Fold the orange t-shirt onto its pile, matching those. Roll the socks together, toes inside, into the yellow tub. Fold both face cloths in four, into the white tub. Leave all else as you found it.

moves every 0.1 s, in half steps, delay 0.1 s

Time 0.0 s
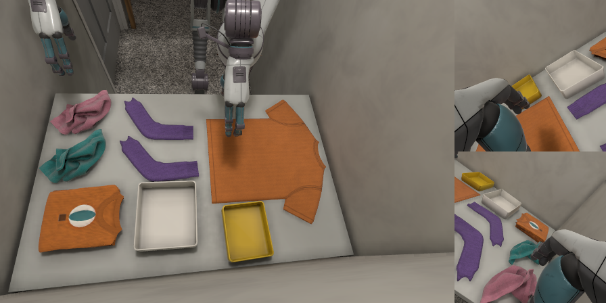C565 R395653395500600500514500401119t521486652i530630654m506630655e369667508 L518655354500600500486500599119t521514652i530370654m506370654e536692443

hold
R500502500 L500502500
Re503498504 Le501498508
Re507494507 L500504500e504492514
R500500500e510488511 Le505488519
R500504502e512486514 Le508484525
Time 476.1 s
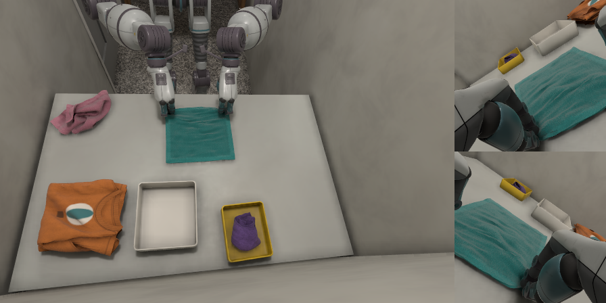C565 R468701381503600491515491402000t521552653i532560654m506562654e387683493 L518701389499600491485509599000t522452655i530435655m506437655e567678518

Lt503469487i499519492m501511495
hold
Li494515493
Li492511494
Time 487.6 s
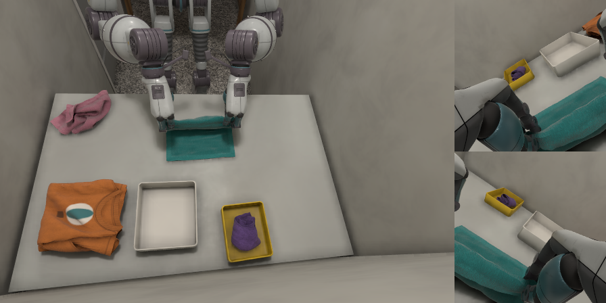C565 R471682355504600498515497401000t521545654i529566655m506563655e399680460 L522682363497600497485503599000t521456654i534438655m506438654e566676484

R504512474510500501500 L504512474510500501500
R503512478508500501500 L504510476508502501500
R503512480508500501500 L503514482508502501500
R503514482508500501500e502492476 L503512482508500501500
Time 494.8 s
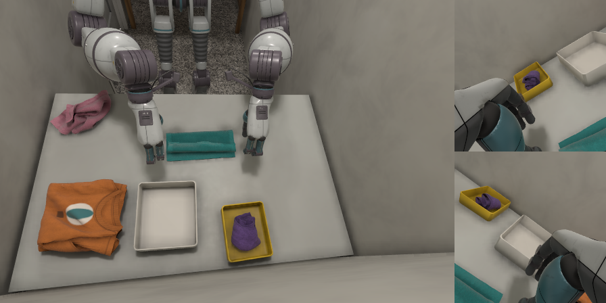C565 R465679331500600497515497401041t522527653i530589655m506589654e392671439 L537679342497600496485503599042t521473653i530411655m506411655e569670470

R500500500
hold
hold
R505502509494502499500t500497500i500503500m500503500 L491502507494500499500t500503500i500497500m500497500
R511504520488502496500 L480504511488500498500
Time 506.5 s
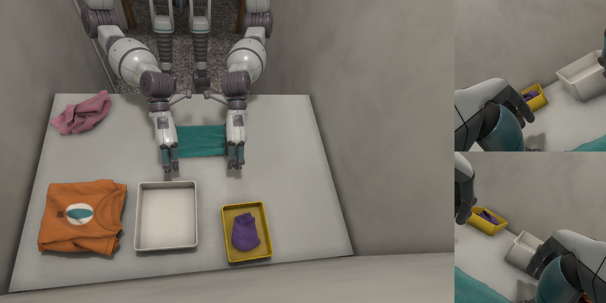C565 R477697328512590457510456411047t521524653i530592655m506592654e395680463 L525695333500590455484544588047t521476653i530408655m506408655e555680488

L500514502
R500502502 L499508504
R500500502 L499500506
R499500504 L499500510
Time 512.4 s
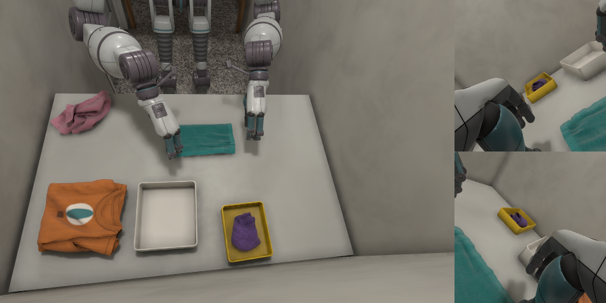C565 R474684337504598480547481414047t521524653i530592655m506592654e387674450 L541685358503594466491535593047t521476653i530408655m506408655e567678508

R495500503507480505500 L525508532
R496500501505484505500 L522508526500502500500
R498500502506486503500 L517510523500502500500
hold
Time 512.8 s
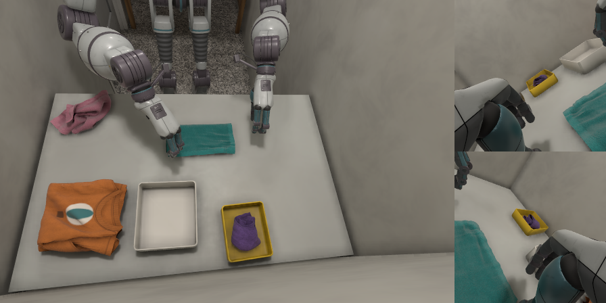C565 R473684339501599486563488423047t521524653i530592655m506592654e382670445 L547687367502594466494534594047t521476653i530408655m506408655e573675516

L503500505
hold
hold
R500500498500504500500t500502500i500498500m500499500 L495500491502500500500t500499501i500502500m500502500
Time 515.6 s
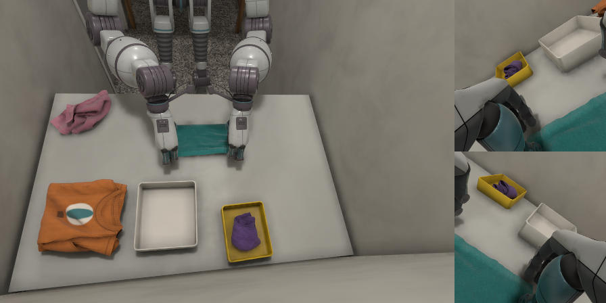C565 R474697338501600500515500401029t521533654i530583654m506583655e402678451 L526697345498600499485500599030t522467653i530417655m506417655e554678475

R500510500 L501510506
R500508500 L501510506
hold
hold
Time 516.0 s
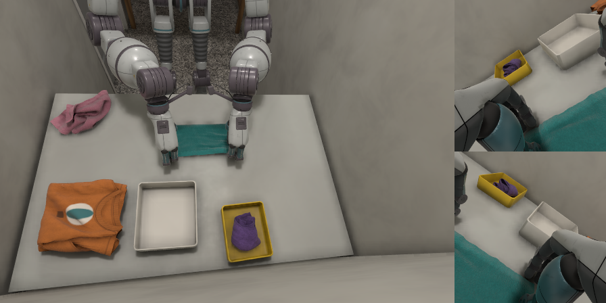C565 R474699338501600500515500401029t521533654i530583654m506583655e402678451 L526699346498600499485500599030t522467653i530417655m506417655e554678477

hold
R500504500 L500504500
R500508500 L500508500
R500510500 L500510500
R500508500t501500500 L500508500
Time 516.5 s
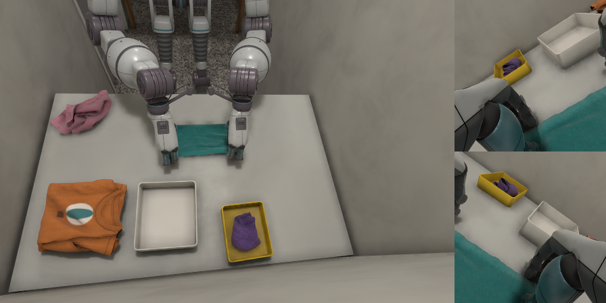C565 R474700338501600500515500401029t521533654i530583654m506583655e402678452 L526700346498600499486500599029t522467653i530417655m506417655e554678477

R500508500 L500508500
hold
hold
R500506502t501502500i500499500m500498500 L500504500t500498500i500503500m500503500
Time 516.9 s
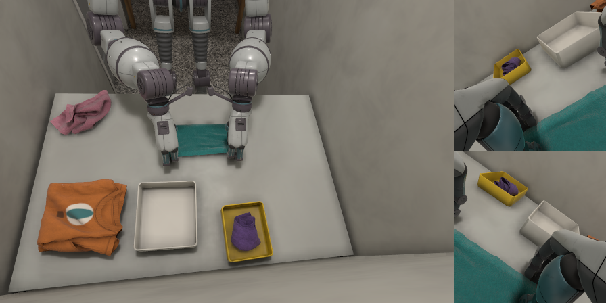C565 R474700338501600500515500401029t521533653i530583654m506583655e402678452 L526701346498600499486500599029t521466653i530417655m506417655e554678478

Rt501505500i500496500m500495500 L500504502t500495500i500506500m500506500
R499506504t501505500m500495500 L499504504t500495500i500507500m500506500
R499506504t501505500i500495500m500495500 L499504504t500495500i500507500m500506500
R499506506t500505500i500495500m500495500 L499504504t500495500i500507500m500506500
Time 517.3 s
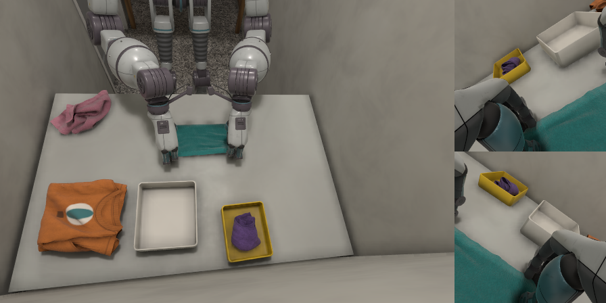C565 R474700339501600501515500401021t521537653i530579654m506578655e402678452 L526701347498600500486500599019t521462653i530424655m506423655e554678478

R499506504t500505500i500495500m500495500 L499504504t500495500i500507500m500506500
R499506504t501505500i500495500m500495500 L499504504t500495499i500507499m500506499
R499506504t501505500i500495500m500494500 L499504504t500494499i500508499m500506499
R499506506t501506500i500495500m500494500 L501504504t500494500i500507500m500506500
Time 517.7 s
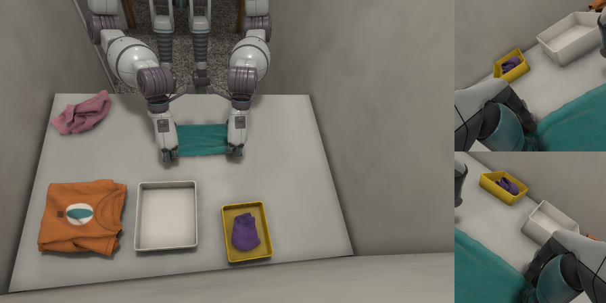C565 R474700340501600500515500401010t521542654i530573655m506572655e402679453 L526701348498600499486500599007t521458653i530432655m506430655e554679479

R499506506t501506500i500494500m500494500 L501504504i500507499m500505500
R499506506t500506500i500494500m500494500 L501504506t501494500m500506500
Rt500507499i500493499m500493499 L499506506t501492499m500506499
Rt500508499i500492499m500493499 Lt501496499i499503499m500501499
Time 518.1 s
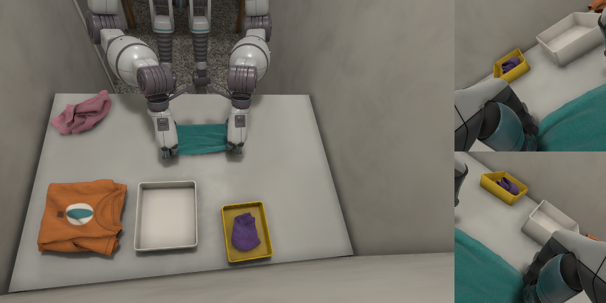C565 R474700341502600500515500401001t521546654i530568655m506567656e401679454 L525701349498600499486501599000t521455654i530436655m505436655e554679480

R500508502t501509498i500494498m500495498 Lt502486496i499510497m501504498
Rt502519494i499487495m501492496 Lt503476491i499517493m501508496
Rt503529488i498481492m501489494 Lt504469488i498522491m501511495
Rt503530487i498480492m501488494
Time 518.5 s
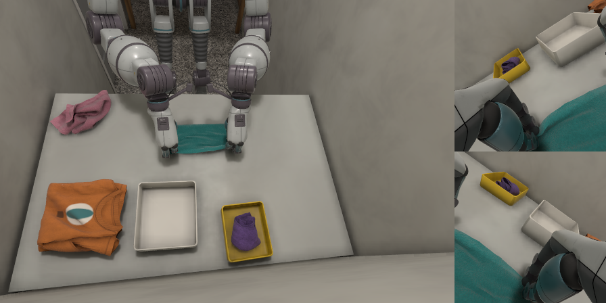C565 R474700342502600500515500401000t522550654i530563654m506563655e401679454 L525701349498600499486501599000t521453654i531437655m506437655e554679480

hold
hold
Ri494485493 Li496515493
Ri493488494
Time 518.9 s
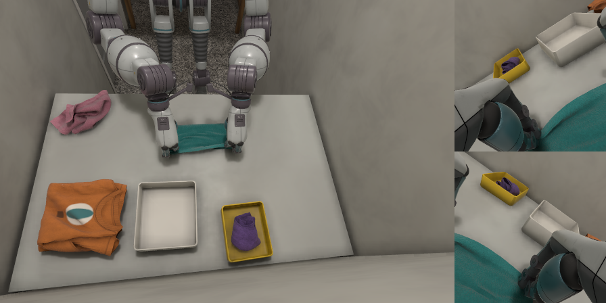C565 R474700342502600500515500401000t521554653i535558654m505561655e401679454 L525701349498600499486501599000t520452654i532444653m505438655e554679480

Rt504525489
Ri497484493
Ri501481492 L504506501
hold
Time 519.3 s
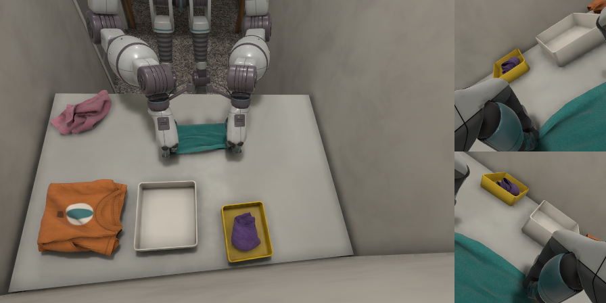C565 R474700342502600500515500401000t516555652i527562655m505562655e401679454 L525700349498600499486501599000t518452654i528443653m505438655e554679480

R498504500 L504502501
R498498502i499483492 L504498503
R497492504 L503492505
R499488506 L501486506
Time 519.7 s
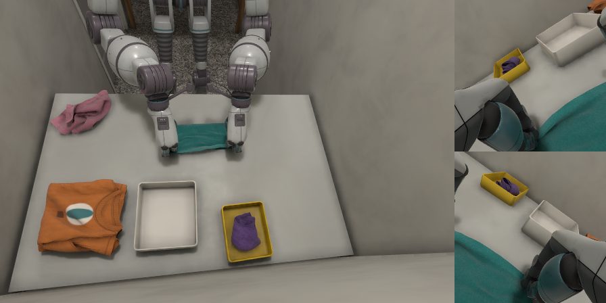C565 R474700342502600500515500401000t518555652i531561654m505562655e401679454 L525700349498600499485500599000t518452654i528443653m505438655e554679481

R499482508 L499480508
R499478510 L499478508
R499478508 L499480508e509496495
R499482506 L499480506e509496495
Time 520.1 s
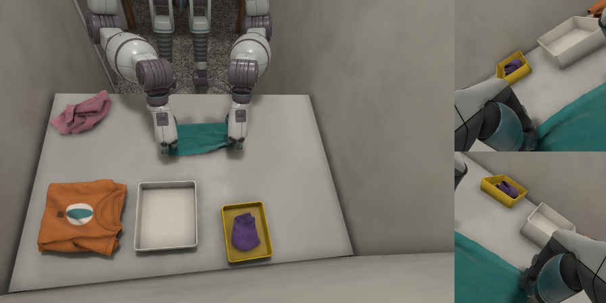C565 R473696343502600500515500401000t518556652i532560654m505562655e401679455 L525696351498600499485501599000t518452654i528443653m505438655e554679481

R499486506 L499486506
R499490504t503496501i498504500m501503499 L499490504502500500500
L499496504
Rt503500501i498500500m501500499
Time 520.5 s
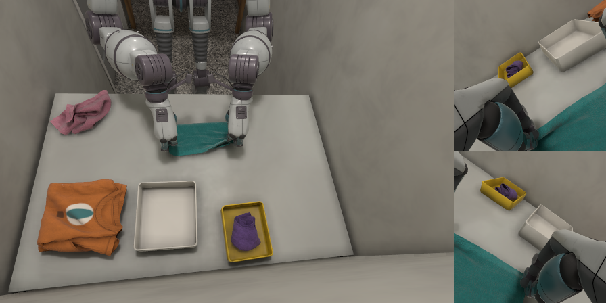C565 R473693344501600500515500401000t519554652i531563654m505564655e401679454 L525693352498600500485500599000t518452654i528443653m505438655e555678480

Rt504515495i499489496m501494497
Rt503506498i500494498m500497498
Rt502497501i500501500m500500499
Rt502496501
R500502502t502498500i500500499m500499500
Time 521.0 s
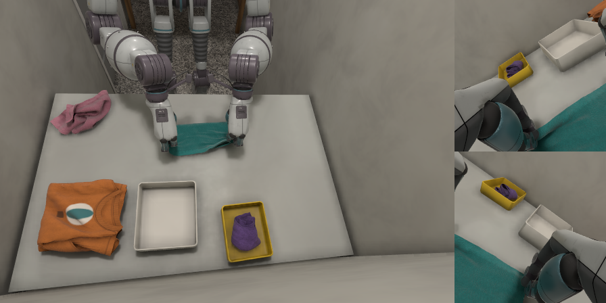C565 R473693344501600500515500401000t519555652i531565655m506565655e401679454 L525693352498600500485500599000t518452654i528443653m505438655e555678480

Ri500499500
Ri500499500
R499496504 L499498504
R499494508498500500500 L497494508498500500500
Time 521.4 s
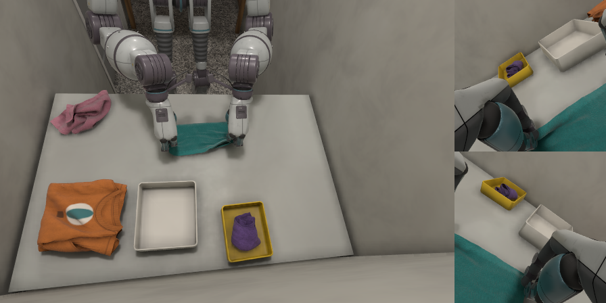C565 R473693344501600500515500401000t519553652i531565655m505565655e401679454 L525693352498600500485500599000t518452654i528443653m505438655e555678480

R498490512 L496490512
R498488516498500500500 L498488516496500499500
R495484517496500499500m500499499 L497486518
R495486521496500499500 L497486522496500499500
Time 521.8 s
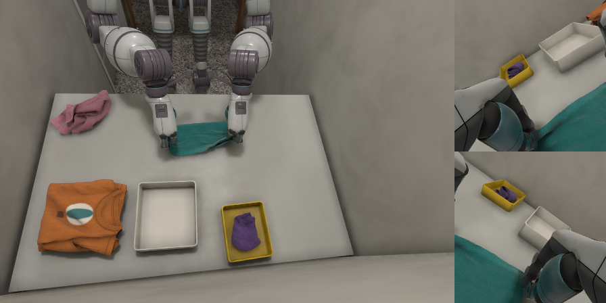C565 R473691347502600499515499401000t519553652i531565655m505565655e400679456 L525691354498600498485502599000t518452654i528443653m505438655e556679482

R494486525496500499500 L496484524496500499500
R494486527496500499500 L496484530496500499500
R495486532494500499500 L493486531494500499500
R495488534494500499500e480502527 L493488531492500499500
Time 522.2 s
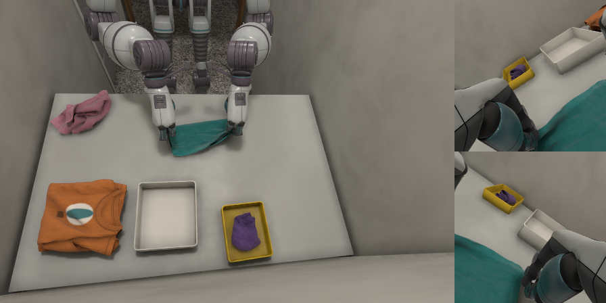C565 R472688351502600496515495401000t519553652i531565655m505564654e398680460 L524688359499600495485505599000t518452654i528443653m505438655e556680486

R495492532492500499500 L495492532492500499500
R496490528492500499500m501499500 L496490530492500499500
R498496528494500499500 L496496528494500499500
R497496522494500499500 L497496522
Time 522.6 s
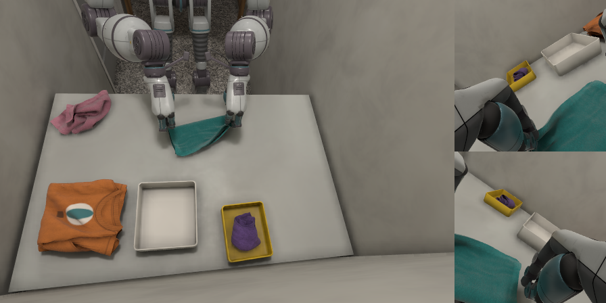C565 R471685358503599490515489402000t519553652i531565655m506565655e394681466 L522685366499599489485511598000t518452654i528443653m505438655e557681494

R497498518 L497500518496500497500
R498498514498500500500 L498500514
R499500510498500500500 L499500510498500500500
hold
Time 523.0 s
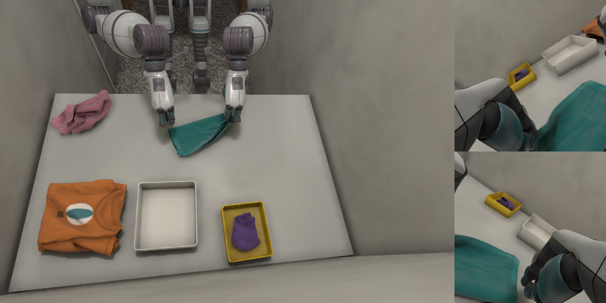C565 R470684362504599487515486402000t519553652i531565655m506564655e392682470 L522685369500599486486514598000t518452654i528443653m505438655e557681499

hold
hold
hold
hold
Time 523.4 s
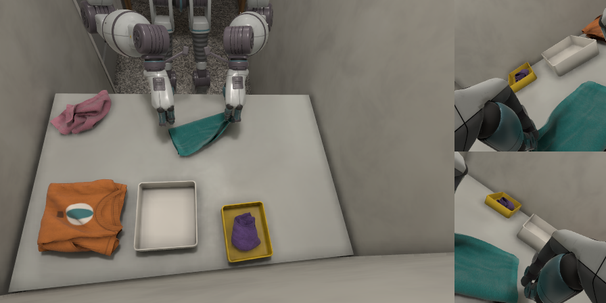C565 R470685362504599486515486402000t519553652i531565655m506564655e392682471 L522685369500599486485514598000t518452654i528443653m505438655e557681500

L501500494
L504502488
Rt501500499 L505502483502500500500
L505504479
L506504477504500501500
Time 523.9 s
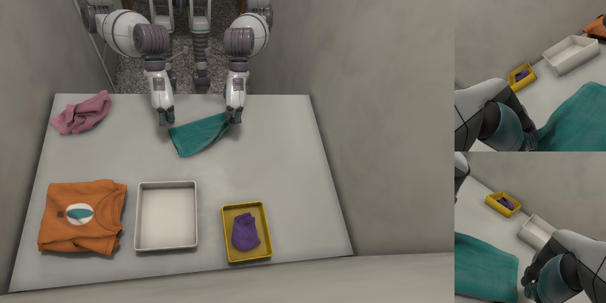C565 R470685362504599486515486402000t519553652i531565655m506564655e392682471 L523685368500599486485514598000t518452654i528443653m505438655e557681498

L508506475504500501500
L508508471504500501500
L509512469504500501500
L509514467504500501500
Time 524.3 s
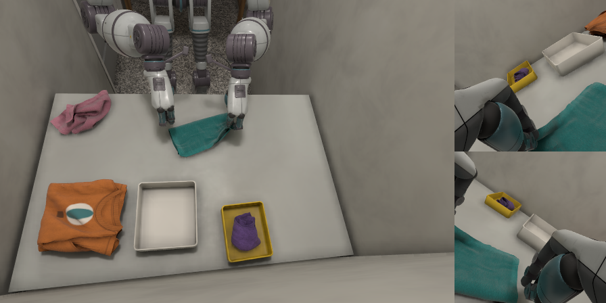C565 R470685362504599486515486402000t519552651i531565655m506564655e392682471 L524686362500599489485511598000t518452654i528443653m505438655e557680492

Rt501501500 L509516467504500501500
L507516467506500501500
L507518469506500501500
L506522471506500501500
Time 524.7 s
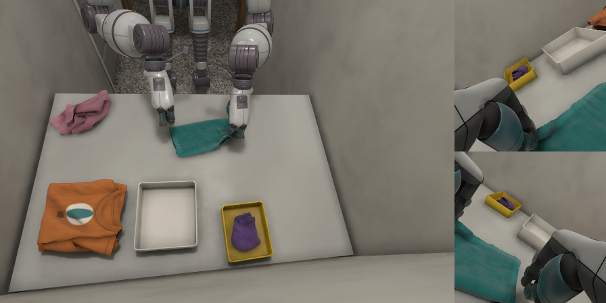C565 R470685362504599487515486402000t519552651i531565655m506564655e392682471 L526689356499600493485507599000t518452654i528443653m505438655e556679486

L506524475504500501500
L505524479504500501500
L505522483504500501500
L504520484
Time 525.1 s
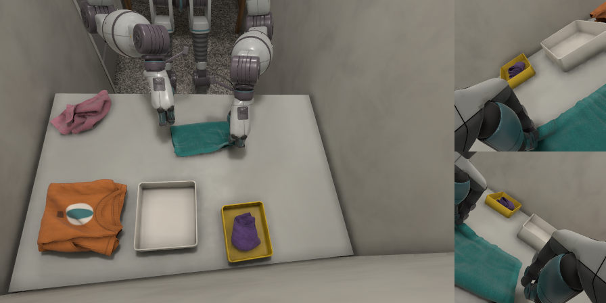C565 R470685362504599487515486402000t519552651i531565655m506564655e392682471 L527694350499600497485503599000t518452654i528443653m505438655e556678481

L502518488502500500500
L501518490
Rt501501500 L501514492502500500500
hold
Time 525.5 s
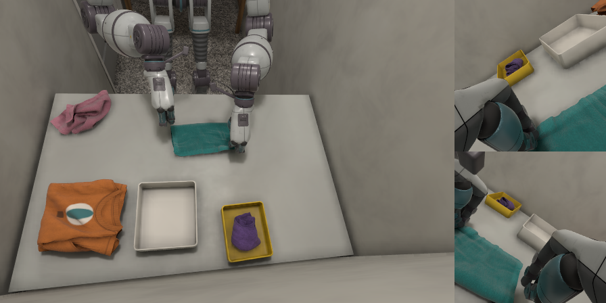C565 R470685362504599487515486402000t519552651i531565655m506564655e392682471 L528698348498600499485501599000t518452654i528443653m505438655e555678479

hold
hold
hold
Lt506475490i501511495m501507496
L500498498t504493497i501494502m500494499
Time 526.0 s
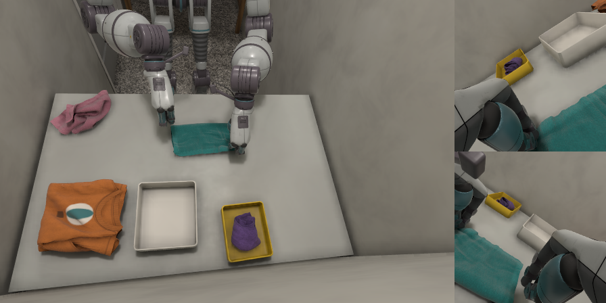C565 R470685362504599487515486402000t519552651i531565655m506564655e392682471 L528699347498600500485500599000t518452654i528443653m505438655e555678478

Lt503511499i501479502m501485500
L500496498t503518501i500475502m501482500
Lt502521501m501485500
L500496498t500511500i500488499m500489500
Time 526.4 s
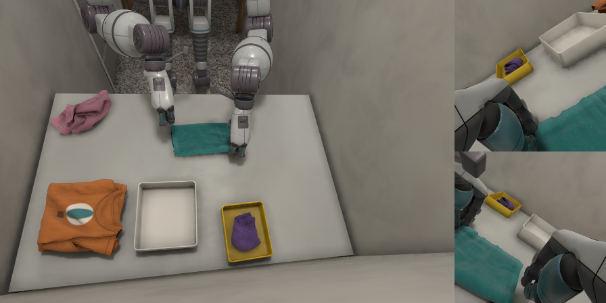C565 R470685362504599487515486402000t519552651i531565655m506564655e392682471 L528699347498600500485500599016t521460653i530425655m506424654e555678478

L500496498i500495499
hold
hold
hold
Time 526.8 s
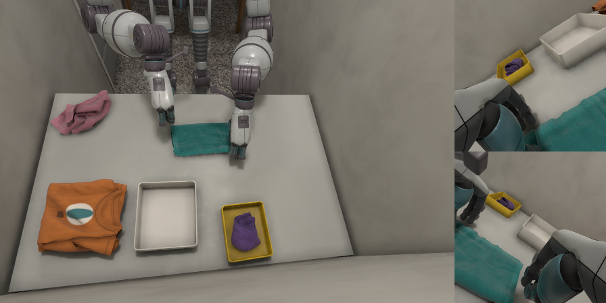C565 R470685362504599487515486402000t519552651i531565655m506564655e392682471 L528698347498600500485500599038t521471653i530414655m506413654e555678478

hold
R502498484502494502500t501501500 L500488500498502500500
R503496466502488502500t501495501i501505501m499505500 L502478498498504498500
R504494450504484503500t501484501i501515501m500511500 L505468497496508497500
R504496444506480503500t501479501i501521500m500522501 L507468497496512497500e529490494
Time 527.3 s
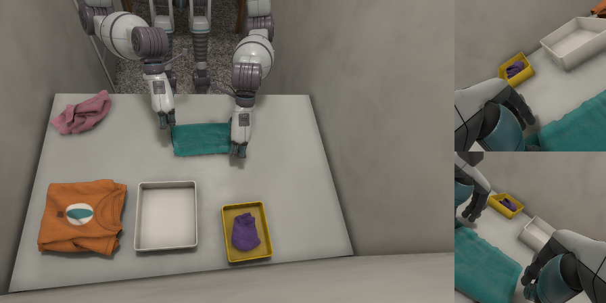C565 R471684358503599487520487403000t520549652i532568655m506567654e391681467 L528695346499600498487501599038t521471653i530414655m506413654e556677477

R507496442503476505500t500482501i499517501m500516500 L509468497494520497500
R506498444501474504500i499509499m500510499 L509468497497528495500
R507500451501472504500t500496500i499503499m500503499 L509472497497532495500
R505498454501472504500i499501499 L509474497496532497500
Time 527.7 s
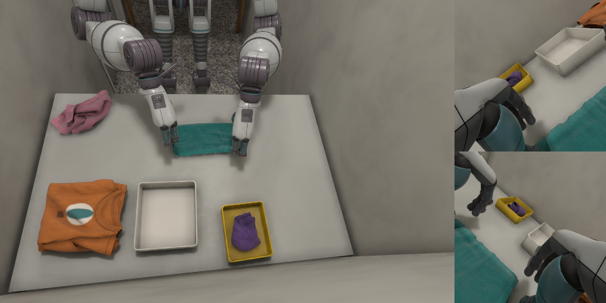C565 R472684346501600490537491407037t520529653i531587655m506586654e389676454 L530688346502600495503505600038t521471653i530414655m506413654e563675476

R503500464501476504500i499500500 L508484499496530497500
R504500474502480502500t501500500 L506488499498526498500
R502500486500484502500 L506492499498520500500
R501498492500488502500 L506496499498516500500
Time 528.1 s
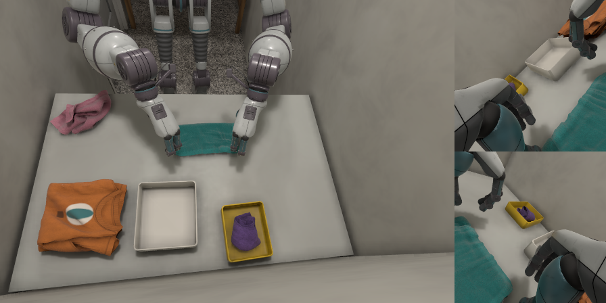C565 R473684340500600492552493415038t521529653i530587655m506586654e386672444 L531685345503600493523506597038t521471653i530414655m506413654e572671475

L502500500
R500500498500498500500
R500502500
hold
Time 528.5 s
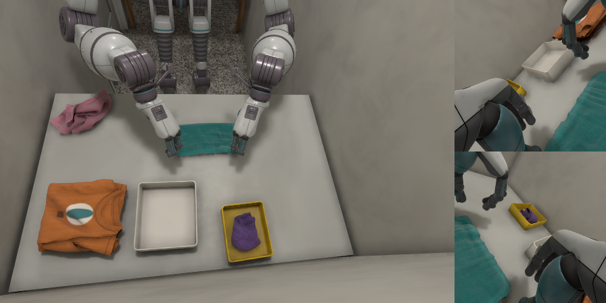C565 R473683339499600491555493417038t521529653i530587655m506586654e385670442 L531685345503600492528507596038t521471653i530414655m506413654e575669475

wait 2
Le488506502
Le461520502
Le439530505
Le427532503
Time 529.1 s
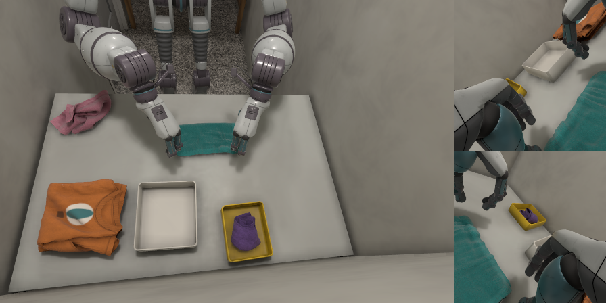C565 R473683339499600491555493417038t521529653i530587655m506586654e385670442 L532685345503600492528507596038t521471653i530414655m506413654e571671475

L498498500e425528501
Le423526501
L498502500e421522498
Le422518496
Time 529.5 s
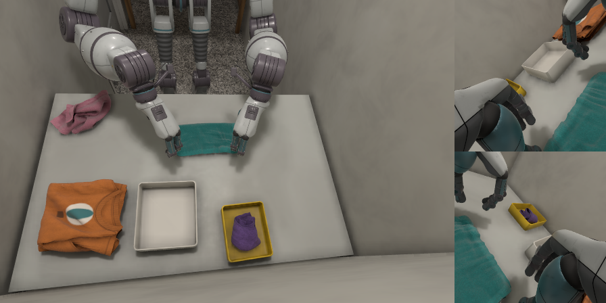C565 R473683339499600491555493417038t521529653i530587655m506586654e385670443 L531685345502600492528507596038t521471653i530414655m506413654e556677476

L498500500500502498500e422516494
L498502502e422514494
Le444508494
hold
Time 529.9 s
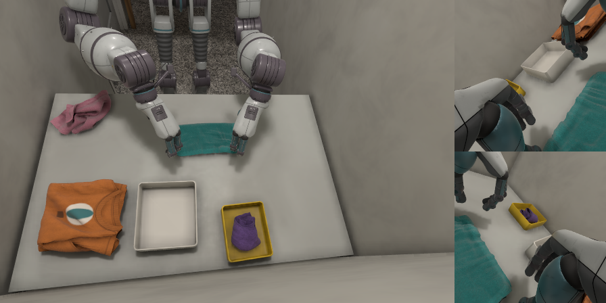C565 R473684339499600491555493417038t521529653i530587655m506586654e385670443 L531685345503600491529507595038t521471653i530414655m506413654e540680475

hold
hold
Re505504505
Re530516517
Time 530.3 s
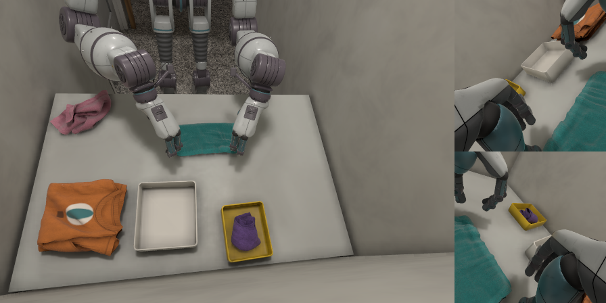C565 R473684339499600491555493417038t521529653i530587655m506586654e385670443 L531685345503600492529507595038t521471653i530414655m506413654e537681474

Re554528528
R502500500e568532534
Re570530533
Re572526531
